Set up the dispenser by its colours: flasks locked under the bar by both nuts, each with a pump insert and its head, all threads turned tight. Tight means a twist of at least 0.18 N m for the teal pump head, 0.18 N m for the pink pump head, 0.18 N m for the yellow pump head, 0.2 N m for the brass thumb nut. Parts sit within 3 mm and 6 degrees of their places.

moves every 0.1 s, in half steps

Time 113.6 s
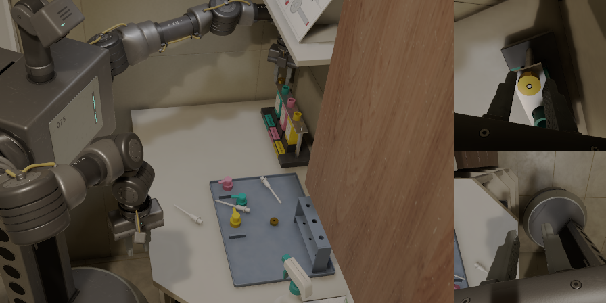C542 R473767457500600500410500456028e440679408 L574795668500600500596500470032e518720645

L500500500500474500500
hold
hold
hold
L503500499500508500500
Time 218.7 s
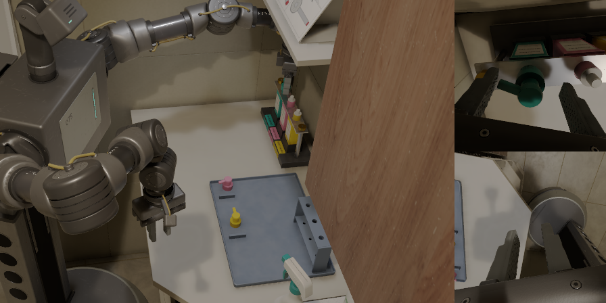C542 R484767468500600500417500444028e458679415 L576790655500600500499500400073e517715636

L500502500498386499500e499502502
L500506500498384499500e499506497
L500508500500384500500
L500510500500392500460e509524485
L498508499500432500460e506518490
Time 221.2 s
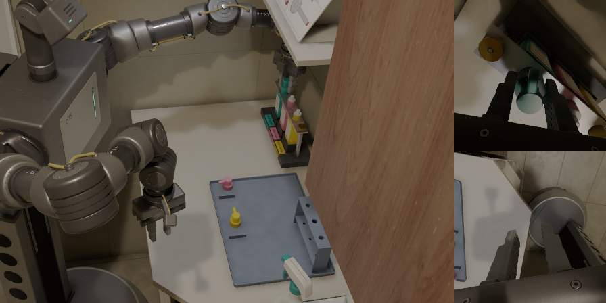C542 R484768468500600500417500444028e458679415 L576792655501600500564500423033e516715638

L498500499500616500500
L498500499500616500500e495486504
L500500500500616500500e500500500
L500500500500614500500
L498500499500616500500e501502498
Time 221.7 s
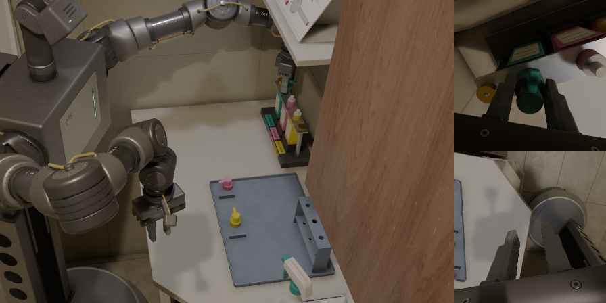C542 R484767468500600500417500444028e458679415 L576792655501600500464500407033e515712639

L498500499500616500500
L499500502500616500500e501502498
L499500502500616500500e503508495
L498500499500616500500
L498500499502616501500e501500498
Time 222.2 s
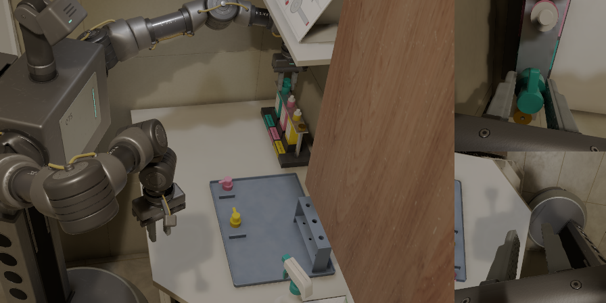C542 R484768468500600500417500444028e458679415 L576793655500600500400500497033e515712639

L498500499500618500500e501502498
L500500500500610500540e502504497
L500498500500568500500
L500498500500526500500
hold
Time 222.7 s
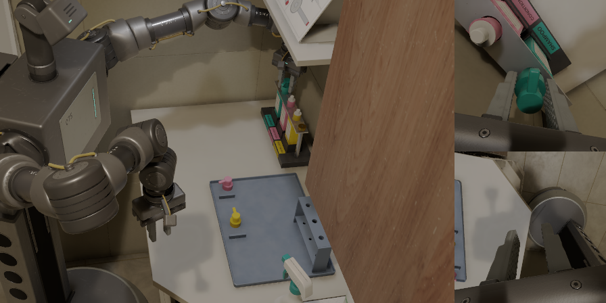C542 R484768468500600500417500444028e458679415 L576793655500600500424500565033e515712639

hold
L498500499
hold
hold
L499498502500492500500
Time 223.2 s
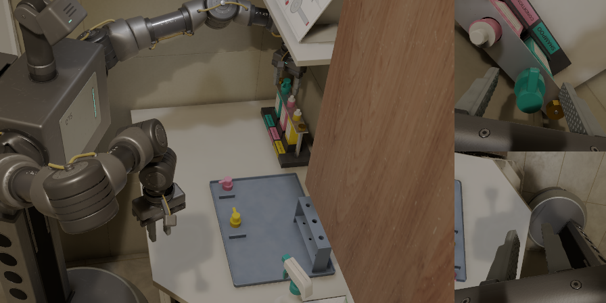C542 R484767468500600500417500444028e458679415 L576793655500600500424500565073e515712639

L500492500500454500500
L500486500500414500500
L500490500500396500500
L500496500500390500500e505510491
L498500499499392502500e502500497
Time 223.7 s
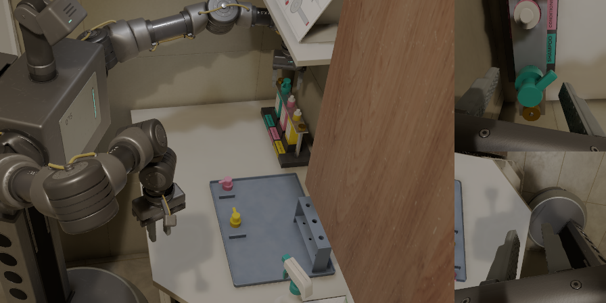C542 R484768468500600500417500444028e458679415 L576791655501600500400501508073e516715637

L498498499500392500500e499496497
L498498499500392500500e501504498
L500500500500390500500e502504497
L500500500500388500500e500500500
L500500500500390500500e500500500
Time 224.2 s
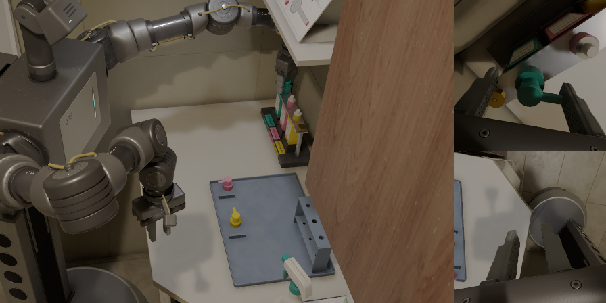C542 R484768468500600500417500444028e458679415 L576791655500600500441500420073e516715637

L499500502500392500500e500500500
L500500500500390500500e500498500
L498500499500390500500e499498502
L498504499500390500500e500502500
L500510500498390499500e501510503
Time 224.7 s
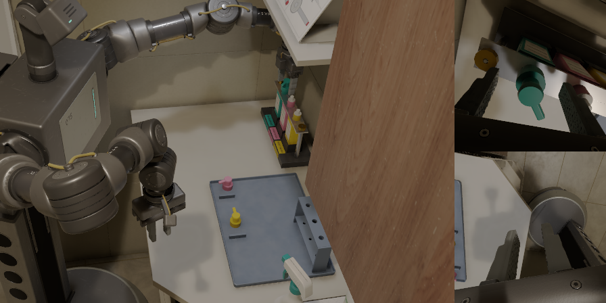C542 R484767468500600500417500444028e458679415 L576791655500600500536500407073e516715637

L500510500498398499460e503516499
L499508502500436500460e501510494
L501502498500476500460e502504497
L501498498500496500460
L498498499500500500460
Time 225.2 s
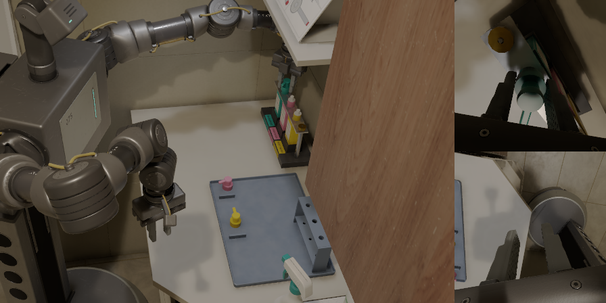C542 R484768468500600500417500444028e458679415 L576793655500600500583500444033e517717636

hold
hold
hold
hold
hold
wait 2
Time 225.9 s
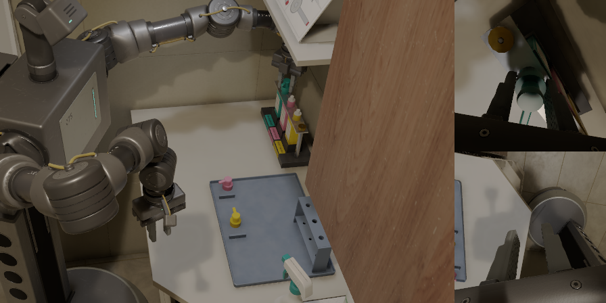C542 R484768468500600500417500444028e458679415 L576793655500600500582500443032e517717637

L498498499500546500500
L498498499500592500500
L498500499500610500500
L497500501500610500500
L499500502500612500500
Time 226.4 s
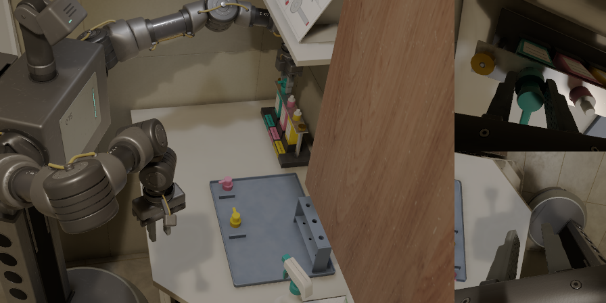C542 R484767468500600500417500444028e458679415 L576793655500600500534500406032e515713639

L500500500500612500500e499492497
L498500499502610501500e502500497
L498500499500610500500e501502498
L498500499500610500500e500500500
L498500499500612500500e500500500
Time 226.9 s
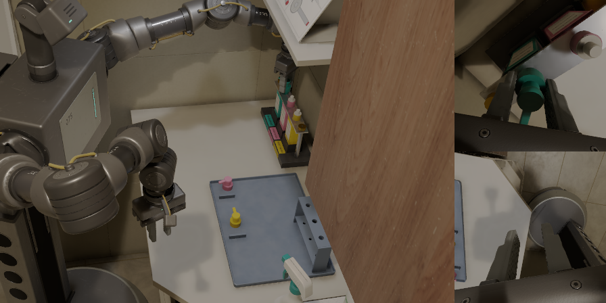C542 R484768468500600500417500444028e458679415 L576793655500600500430500429032e515712640

L498500499500612500500e500500500
L498500499500610500500e500502500
L498500499500610500500
L498500499500612500500e501504498
L498500499499612502500
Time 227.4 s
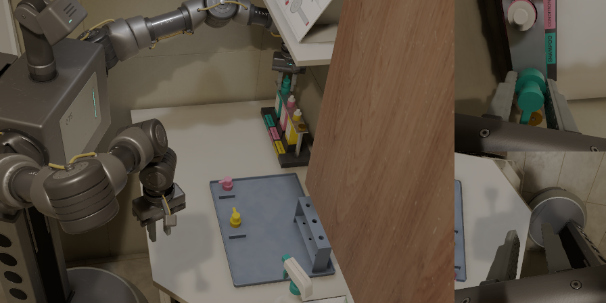C542 R484768468500600500417500444028e458679415 L576793655501600500403501523032e515712640

L500500500499604502540e504506493
L498500499500566500540
L498498499500524500540
L500498500500504500535
L500500500
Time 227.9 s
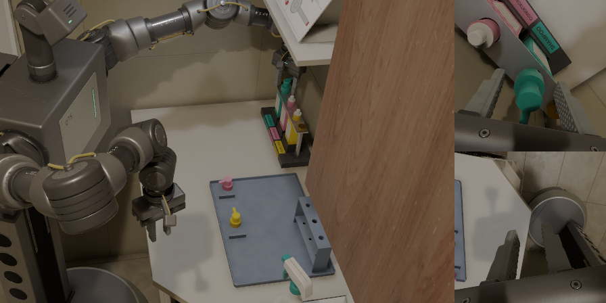C542 R484767468500600500417500444028e458679415 L576793655500600500426500567067e515712639

hold
L500498500500492500500
L500492500500456500500
L500486500500416500500
L498488499500394500500
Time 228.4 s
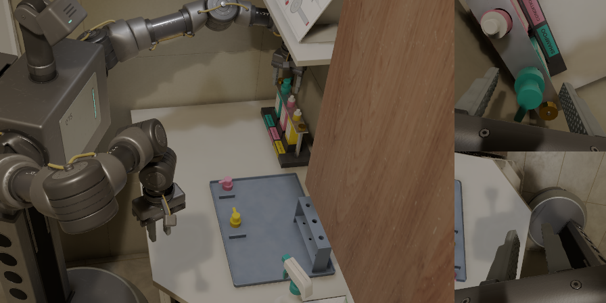C542 R484767468500600500417500444028e458679415 L576791655500600500409500541073e516714638

L498496499500390500500e504508493
L498500499500392500500e500500500
L500500500500392500500e500498500
L499500502500392500500e502504497
L500498500500392500500e502502497
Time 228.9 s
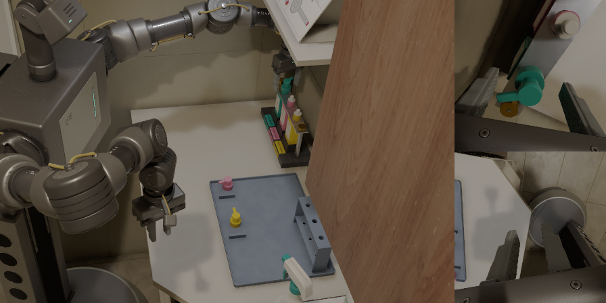C542 R484768468500600500417500444028e458679415 L576791655500600500412500453073e516715637

L498500499500392500500e500500500
L500500500500392500500e500498500
L500500500500390500500e500498500
L500498500498390499500e498498503
L500500500498392499500e499500502
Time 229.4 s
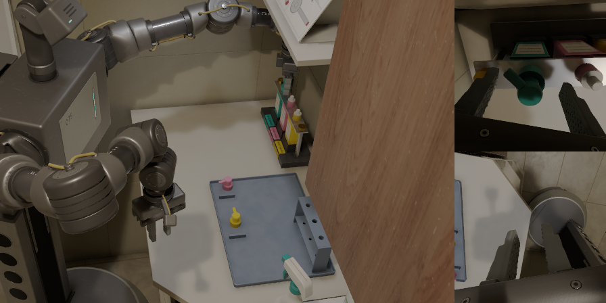C542 R484768468500600500417500444028e458679415 L576791655500600500492500400073e516715637

L498506499500392500500e500504500
L498510499500390500500e500508500
L500510500500400500460e503512499
L500506500500436500460
L500504500500476500460
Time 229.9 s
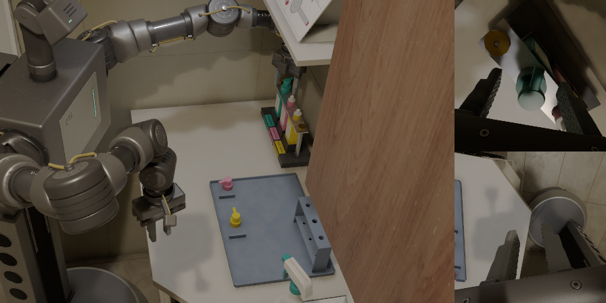C542 R484768468500600500417500444028e458679415 L576793655500600500576500435066e517717637

L500500500500496500460
L500498500500500500460
L500498500500502500467
hold
hold
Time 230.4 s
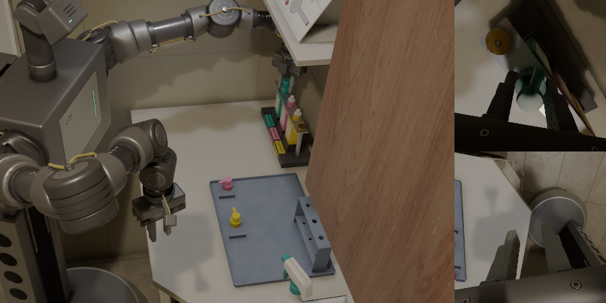C542 R484768468500600500417500444028e458679415 L576793655500600500579500438032e517717636

L500498500500544500500
L500498500500588500500
L498498499498608499500
L498500499498610499500
L498500499500608500500
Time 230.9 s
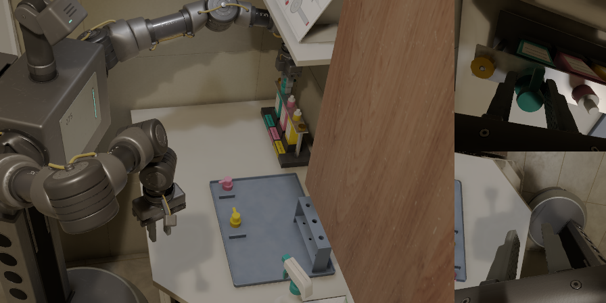C542 R484767468500600500417500444028e458679415 L576793655500600500518500402032e515713639

L499498497500608500500e498496503
L498498499500608500500
L498500499499608502500e502502497
L498500499499608502500e503504495
L498500499500608500500e502504497
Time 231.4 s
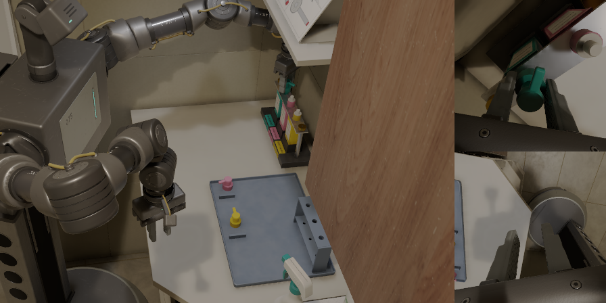C542 R484768468500600500417500444028e458679415 L576793655500600500427500431032e515712639

L498498499500610500500e500500500
L498500499499610502500e501500498
L498500499499610502500e502502497
L497498498500610500500e501504498
L497498498500608500500
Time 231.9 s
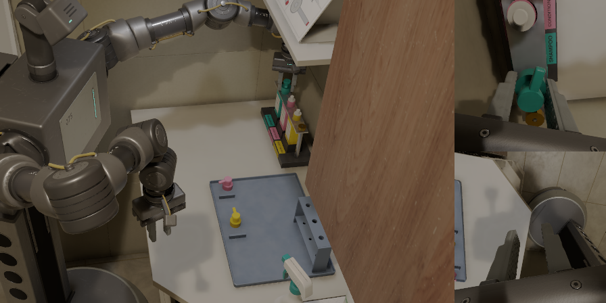C542 R484768468500600500417500444028e458679415 L576793655501600500403501525032e515713640

L497500501499602502540e501500498
L497498501499566502500
L498498499500524500500
hold
hold
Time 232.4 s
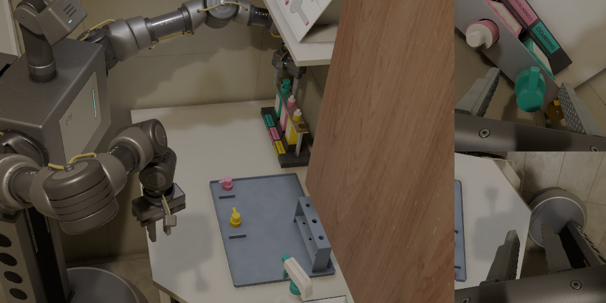C542 R484768468500600500417500444028e458679415 L576793655500600500426501568071e515712640

hold
L500498500500492500500
L500492500500452500500
L500486500500410500500
L498490499500388500500
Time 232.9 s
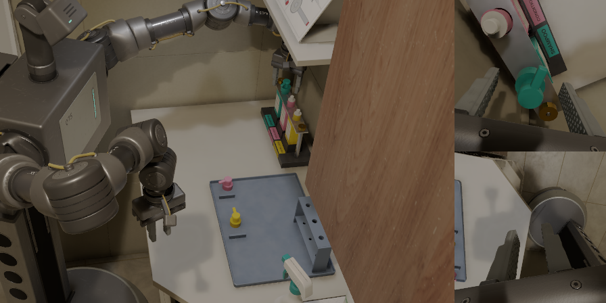C542 R484768468500600500417500444028e458679415 L576792655501600500413501549072e515713639

L498496499499384502500e508514486
L500500500499384502500e506506490
L500500500500384500500e501502494
L498500499500384500500e498498499
L498500499500386500500e498498499
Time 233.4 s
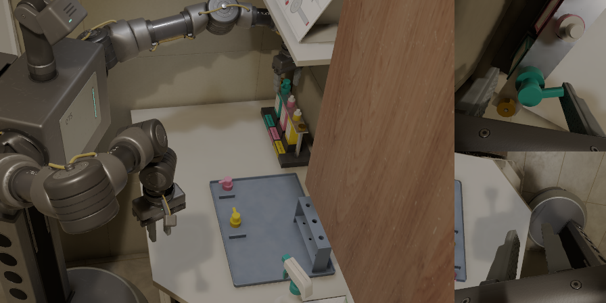C542 R484768468500600500417500444028e458679415 L576791655500600500422500438072e516715638

L500498500500386500500e501502498
L500498500500384500500e499496502
L500502500500384500500e499498502
L498506499500384500500e501508498
L498510499500384500500e502512501
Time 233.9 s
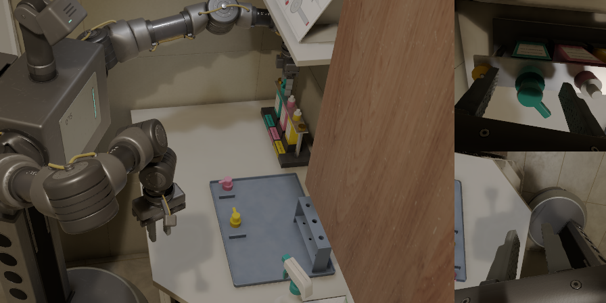C542 R484768468500600500417500444028e458679415 L576791655500600500505500400072e516716637

L500510500500392500460e500504500
L500506500500432500460
L497504501500474500460
L499500502498496499460
L500500500500500500460
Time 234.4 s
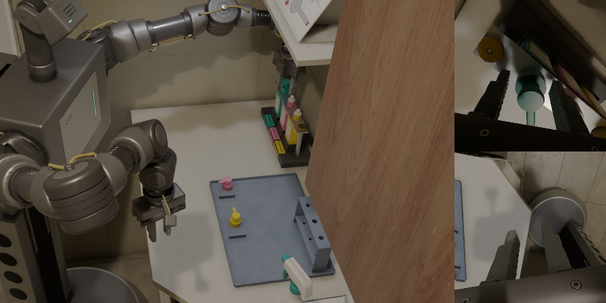C542 R484768468500600500417500444028e458679415 L576793655500600500563500422041e516716638

L500500500500500500460
hold
hold
hold
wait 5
L502502501500534500500
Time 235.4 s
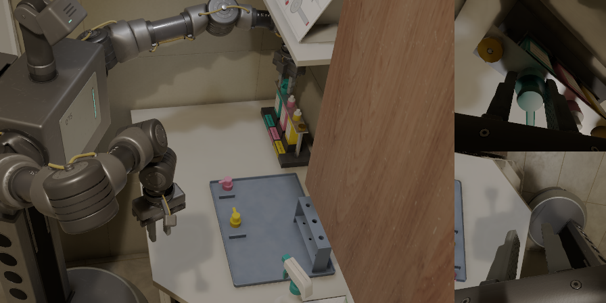C542 R484768468500600500417500444028e458679415 L576793655500600500561500421033e516717638

L502502501500566500500
L501502498500580500500
L500500500500580500500
L500500500500582500500
L500500500500576500500
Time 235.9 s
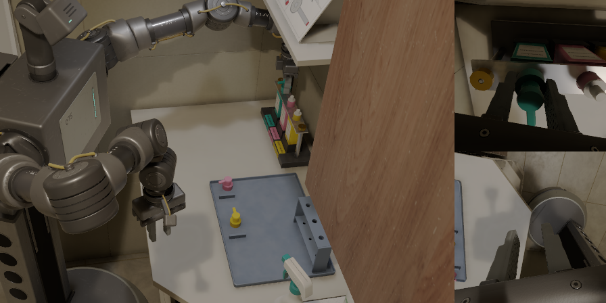C542 R484768468500600500417500444028e458679415 L576793655500600500501500400033e515713639

L500500500500550500500
L500500500500520500500
hold
hold
L500500500500504500516
hold
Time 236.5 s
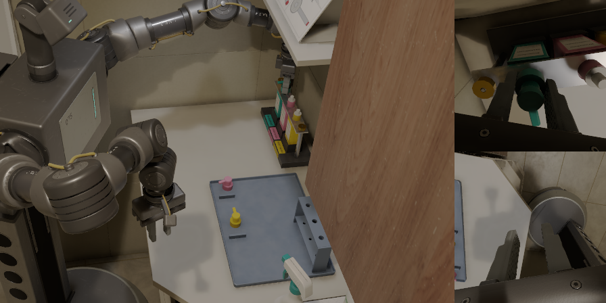C542 R484767468500600500417500444028e458679415 L576793655500600500480500402032e515712639

hold
hold
L498496499
L498474499500500500500
L497452501
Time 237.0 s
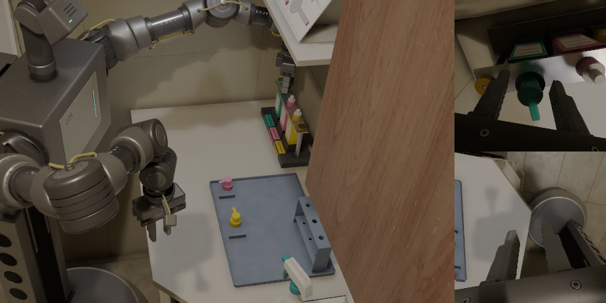C542 R484767468500600500417500444028e458679415 L576790655500600500479500402049e515711639

L498446499
L501456491
L503476472
L506492448
L501502426
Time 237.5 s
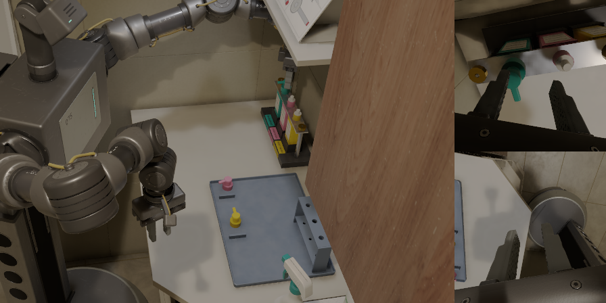C542 R484768468500600500417500444028e458679415 L577783647500600500479500402049e515706636

L493510411
L477516399
L461524394
L445532391e488502528
L434540394499498502497e493508519
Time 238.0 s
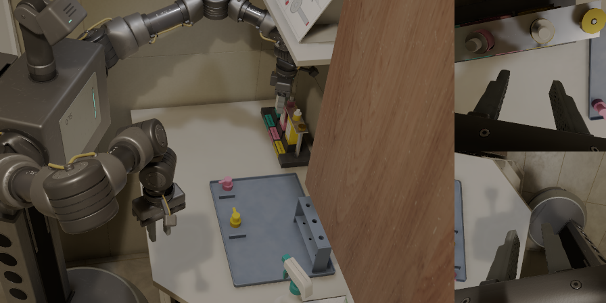C542 R484767468500600500417500444028e458679415 L567789619500600501479501402049e512704641

L425544396e496512514
L420548397e502518504
L417552398e510522492
L417556402
L416558407
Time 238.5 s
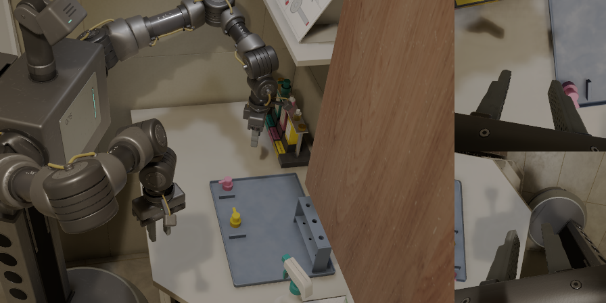C542 R484767468500600500417500444028e458679415 L546802593500600501480501402046e514709640

L419558411499498502500
L423558418
L433556429e523530451
L450548448
L468538469
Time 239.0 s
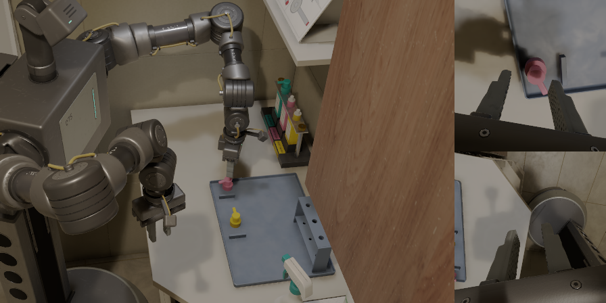C542 R484768468500600500417500444028e458680416 L530815575500600501481500402046e520718628

L485522486498500499500
hold
L500500500
hold
L500502500500498500500
L500512500500488500500
